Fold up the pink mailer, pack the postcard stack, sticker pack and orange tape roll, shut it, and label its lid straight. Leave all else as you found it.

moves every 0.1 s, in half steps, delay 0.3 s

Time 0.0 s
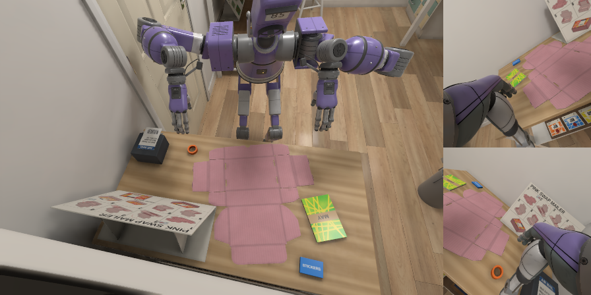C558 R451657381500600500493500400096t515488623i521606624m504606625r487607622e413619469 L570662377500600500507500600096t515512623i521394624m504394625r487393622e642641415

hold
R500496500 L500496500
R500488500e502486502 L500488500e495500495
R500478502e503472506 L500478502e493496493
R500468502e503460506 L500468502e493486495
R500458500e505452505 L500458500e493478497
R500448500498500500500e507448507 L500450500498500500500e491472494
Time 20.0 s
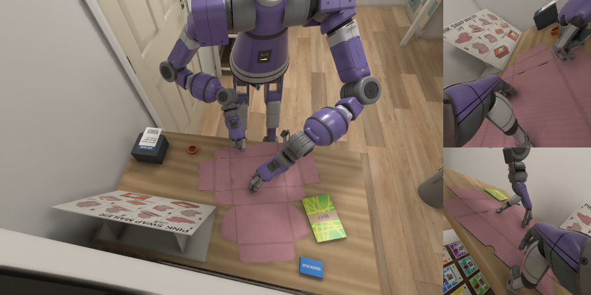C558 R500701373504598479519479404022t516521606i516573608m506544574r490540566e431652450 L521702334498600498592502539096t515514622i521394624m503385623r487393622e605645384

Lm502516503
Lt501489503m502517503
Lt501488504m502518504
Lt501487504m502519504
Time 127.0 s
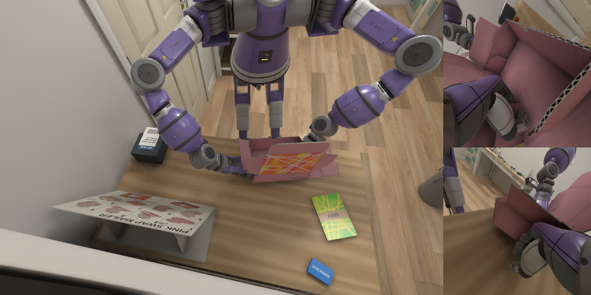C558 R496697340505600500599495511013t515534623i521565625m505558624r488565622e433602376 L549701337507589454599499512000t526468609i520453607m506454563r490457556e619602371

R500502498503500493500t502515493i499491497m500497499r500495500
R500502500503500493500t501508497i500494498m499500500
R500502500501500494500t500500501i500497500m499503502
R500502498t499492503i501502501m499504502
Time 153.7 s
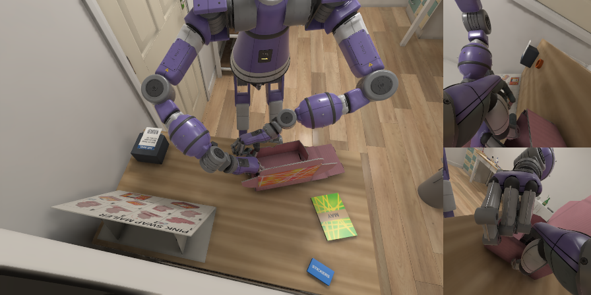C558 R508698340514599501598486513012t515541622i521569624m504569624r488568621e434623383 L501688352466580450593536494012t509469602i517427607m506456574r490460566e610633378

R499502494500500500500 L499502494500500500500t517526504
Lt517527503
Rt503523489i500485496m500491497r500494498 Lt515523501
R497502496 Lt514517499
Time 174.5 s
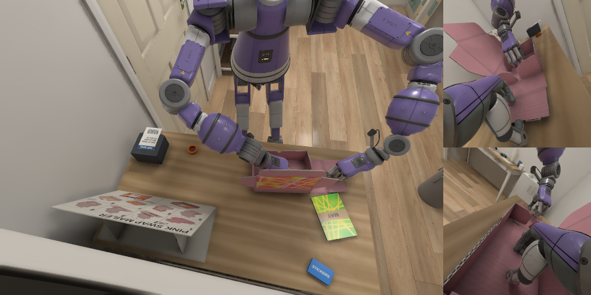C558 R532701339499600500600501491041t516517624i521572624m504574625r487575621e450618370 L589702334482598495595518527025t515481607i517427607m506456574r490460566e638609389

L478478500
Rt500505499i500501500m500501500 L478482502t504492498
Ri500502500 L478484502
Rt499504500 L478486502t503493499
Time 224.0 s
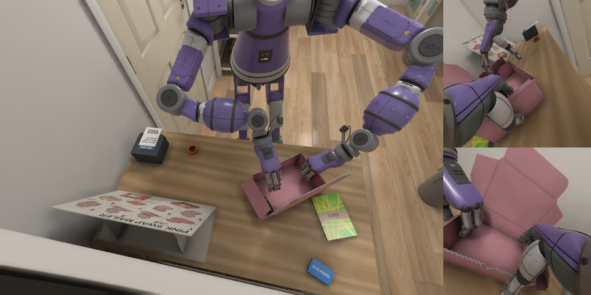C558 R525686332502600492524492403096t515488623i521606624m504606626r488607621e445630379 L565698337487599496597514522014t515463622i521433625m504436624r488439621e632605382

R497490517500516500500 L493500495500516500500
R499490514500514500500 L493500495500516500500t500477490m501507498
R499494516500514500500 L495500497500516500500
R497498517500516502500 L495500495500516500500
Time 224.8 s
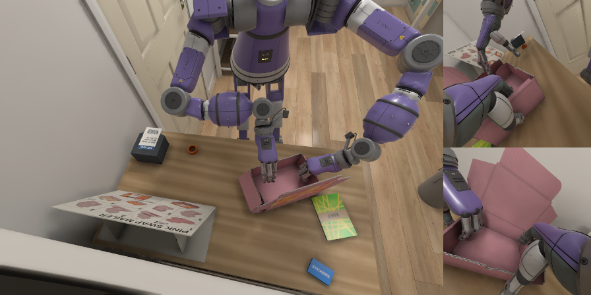C558 R524683339500600492502492400096t515488623i521606624m504606626r488607621e447634380 L563698335486599500599514501013t516463622i521433625m504437624r488440620e627607378

R500500510
hold
hold
hold
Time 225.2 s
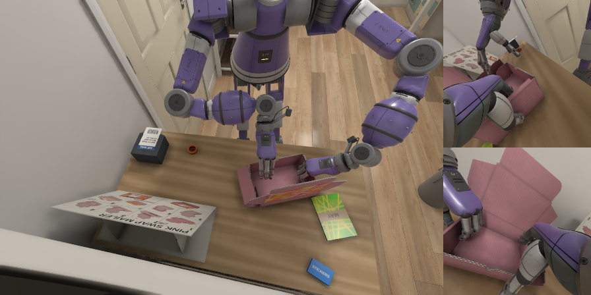C558 R524683342500600492492492401096t515488623i521606624m504606626r488607621e450636380 L562698334486599501599514491013t516463622i521433625m504437624r488440620e624608376

hold
Rt500497499i500504498m500502499
Rt499489495i500513493m500509495r500504498
Rt499483491i500517490m500513492r500511493
Rt502481486i500520485m500519486r500519487
Rt499487489i500516487m500513490r500515489 Lt499477490
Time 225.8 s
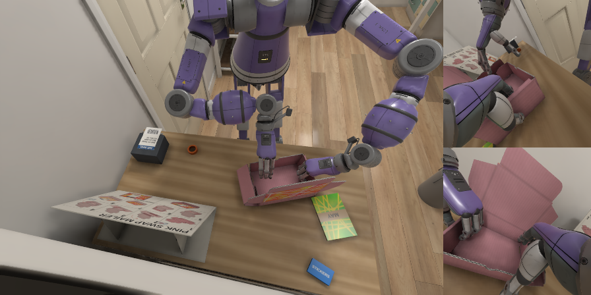C558 R524683342500600492492492401096t515484621i521608623m504609624r488608621e450636380 L562698334487599501599514491013t516463622i521433625m504437624r488440620e624608375

Rm500510491
Rt500497496i501504495m500505495r500506494
Rm500503497
R500502498t501502502i500495504m500498503r500497503
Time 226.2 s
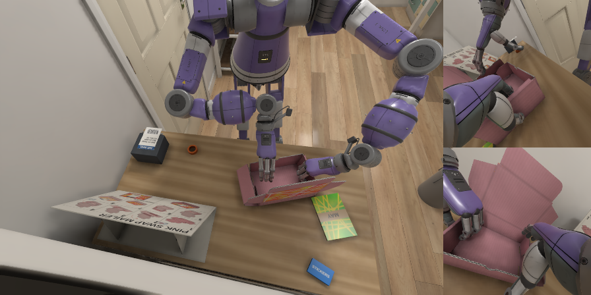C558 R524683342500600492492492401096t515465609i521627610m504626612r488626609e450636380 L562698334487599501599514491014t516463622i521433625m504437624r488440620e624608375

R497504493500494500500t500504505m500496505r500496504
R493506487498488500500m500496504r500496504
R493506483496484501500t500504503i500499501r500498502
R493506483498484500500t500505502i500496502m500498501
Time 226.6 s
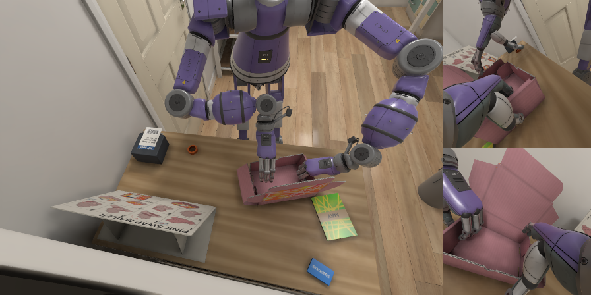C558 R524683342500600492493492401096t515465608i521627609m504629610r488627607e450636380 L562698334487599501599514491014t515463622i521434625m504437624r488440620e624608375

R493506483498484500500t500501500i500498501m500498501
R493508483498484498500t500501500i500498501
R495510485498486498500t500507504i500496502m500497501
R493510485498490500500t500499500i500501500m500499501
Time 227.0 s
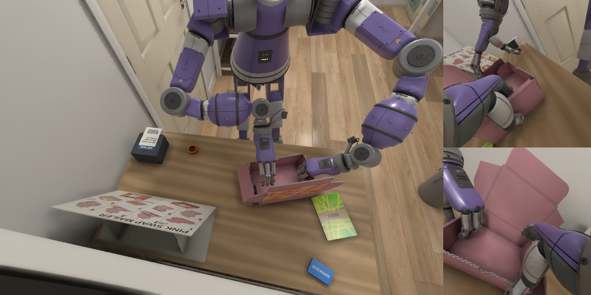C558 R522684339500600490504490401096t515470612i521623613m504625613r488624610e447634380 L562698334487599501599514491014t515463622i521434625m504436624r488440620e624608375

R496512489498494500500t500500501i500500501
R498514490t500505503i500497502m500498501
R500514492t500498499i500501499m500501500
R503512493
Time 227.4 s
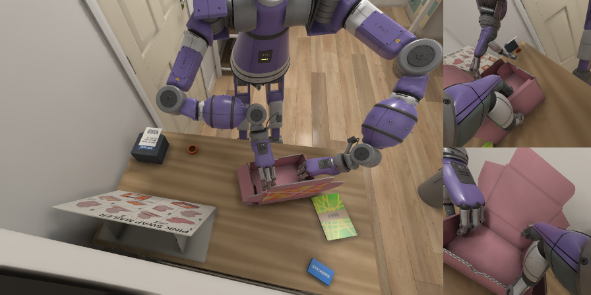C558 R521687335501599488513488402096t515472613i521622613m504623614r488624611e443633381 L562698334487599501599514491014t515463622i521434625m504436624r488440620e624608375

R501508496
hold
hold
hold
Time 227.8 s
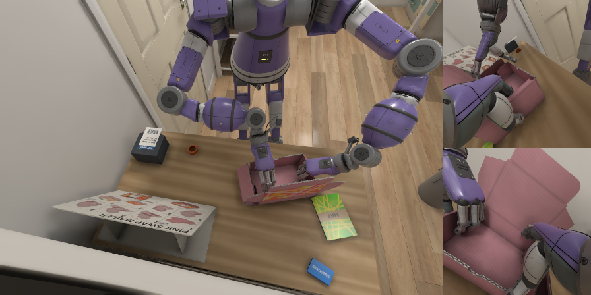C558 R521689334502599489513488402096t515471613i521623613m504624614r488624611e444634382 L562698334487599501599514491013t515463622i521434625m504436624r488440620e624608375

R490504500
R477508498e483490507 Lt499483493i500513496m500506497
R473508497500502500500 Lt499494498i500504499m500502499r500501500
R475506497 Lt500501500i500499500m500499500r500499500
R484506499
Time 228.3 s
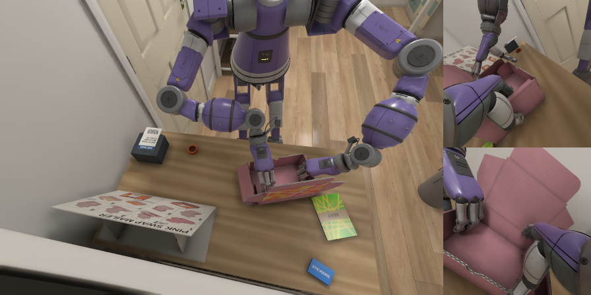C558 R519690334502599488513488402096t515470613i521623612m504624614r488624611e442633382 L562698334487599501599514491014t515464622i521434625m504436624r488440620e624608375

Li500501500
R500504500 Lt500503501i500499500m500499500r500498501
R502506502 Lt500499500i500502500m500501500
R500508502 Lt500494499i500504499m500502500r500499500
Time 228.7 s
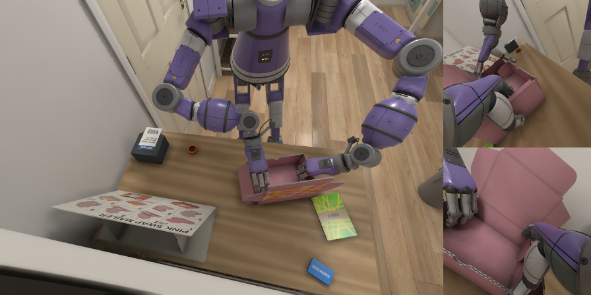C558 R515691333501599488512488401096t515470613i521623612m504624614r488624611e440632384 L562698334486599501599514491019t516466623i521431625m504435625r488438621e623608375

R500508502 Lt501488497i500507499m500504500r500501500
R499510504 Lm500503499
R501510506 Lt500492498m500503499
R499510506500500500500r500498501 Lt500495499i500503499
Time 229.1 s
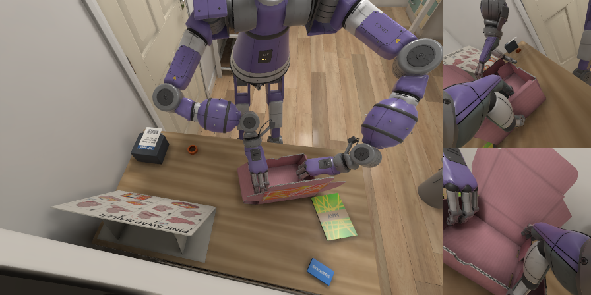C558 R516692333501599488512488401096t515470612i521623612m504624614r488625610e440633384 L562698334486599501599514491018t516466623i521432625m504435625r488437621e623608375

R499512506r500496502 Lt500498500i500502500m500501500
R499510504 Lt500499500i500501500
R500508502502500500500r500493503 Lt499500500i499500500m500499500
Rr500492504 Lt499500500
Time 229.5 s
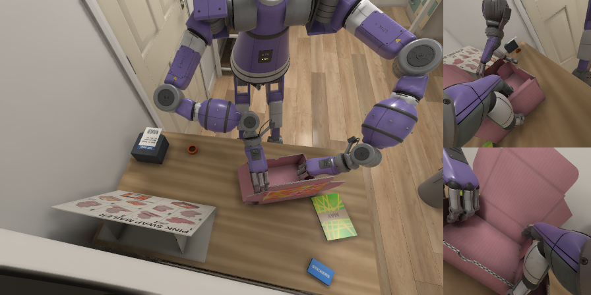C558 R516693334501599487512487402096t515470612i521623612m504624614r488628608e440634385 L562698334486599501599514491015t516465623i521433625m504436625r488438621e624608375

Rr500492505 Lt499501500i500499500
Rt500501501r500492505
Rr500492505
Rt501502501r500491505
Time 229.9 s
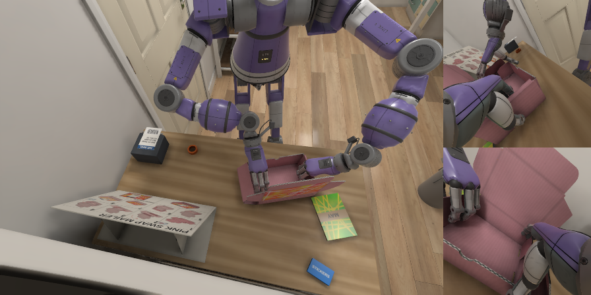C558 R516694334501599486512486402096t515469612i521623612m504624614r487627608e440634385 L562698334486599501599514491018t516466624i520432625m504435625r488438621e623608375

Rr500491505 Lt500501500
Rr500491505 Lt500501500
R498508502 Li500499500m500499500r500499500
Lt500501500i500498500m500498500r500498500
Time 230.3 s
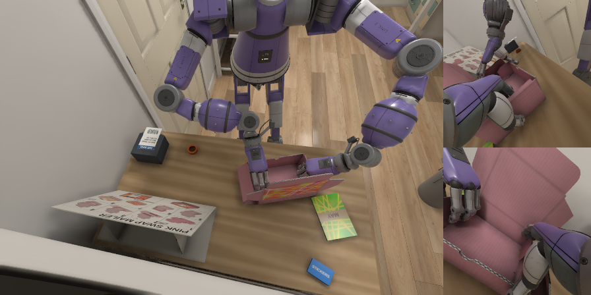C558 R516693334501599486512486402096t515470612i521623612m504624614r487626609e440634385 L562698334486599501599514491020t515468624i521431625m504435625r488438621e623608375

Rr500492505 Lt500502500i500498500m500498500r500498500
Rr500491505
Rt500499500i500498502m500497503r500493504 Lt500501500
Ri500496503m500494504r500493505
